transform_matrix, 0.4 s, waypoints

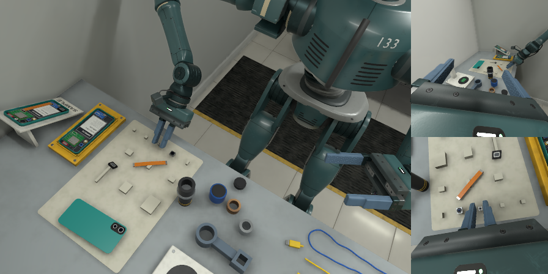R 402 -330 25, 62 1 -79, 2 -100 0, 16. L 402 103 277, 49 -87 -7, -83 -44 -36, 110. Base. Camera 808 -13 773, -54 -24 -81, -53 84 11
right matrix: 0.787 0.016 0.617 0.402 0.014 -1.000 0.009 -0.330 0.617 0.002 -0.787 0.025; gripper: 0.016
left matrix: -0.280 -0.825 0.490 0.402 -0.233 -0.437 -0.869 0.103 0.931 -0.358 -0.070 0.277; gripper: 0.110
base: 0.000 0.000 0.000

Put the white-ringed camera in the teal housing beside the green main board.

right matrix: 0.787 0.016 0.617 0.404 0.013 -1.000 0.009 -0.332 0.617 0.001 -0.787 0.031; gripper: 0.008
